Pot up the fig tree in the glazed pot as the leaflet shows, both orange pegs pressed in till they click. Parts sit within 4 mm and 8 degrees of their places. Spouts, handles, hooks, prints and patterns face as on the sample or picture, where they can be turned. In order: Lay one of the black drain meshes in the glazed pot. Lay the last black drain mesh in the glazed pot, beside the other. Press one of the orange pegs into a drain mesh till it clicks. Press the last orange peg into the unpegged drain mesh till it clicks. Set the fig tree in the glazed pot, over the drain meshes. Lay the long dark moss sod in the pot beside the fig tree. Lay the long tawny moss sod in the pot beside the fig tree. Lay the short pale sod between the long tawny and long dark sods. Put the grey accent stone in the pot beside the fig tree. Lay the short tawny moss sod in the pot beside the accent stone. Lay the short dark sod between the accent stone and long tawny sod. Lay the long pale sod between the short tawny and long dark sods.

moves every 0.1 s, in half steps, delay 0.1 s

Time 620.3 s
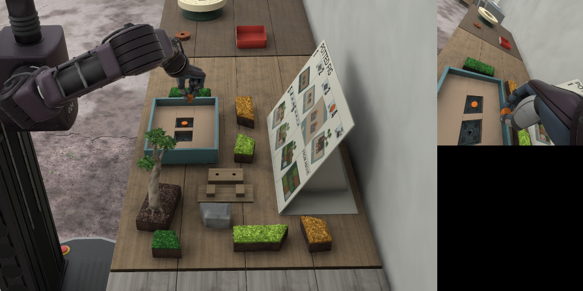C536 R476700580501600500559500580010t513528605i520549605m506551606r492536547l482535542e458623501

R476602489500486500500e532586491
R478586491500488500500e522574495
R484562495500492500500
R490538498
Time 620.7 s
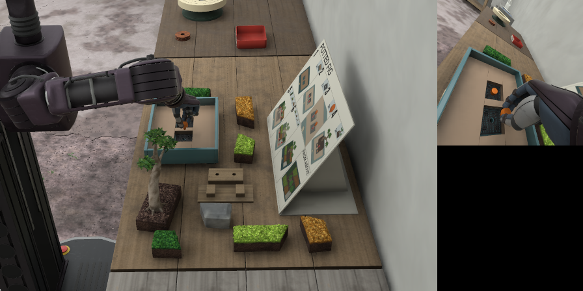C536 R471717578500600500552500585010t513528605i520549605m506551606r492536547l482535542e465639500

R496518500500498500500t503522491m498487494
R498508500
hold
hold
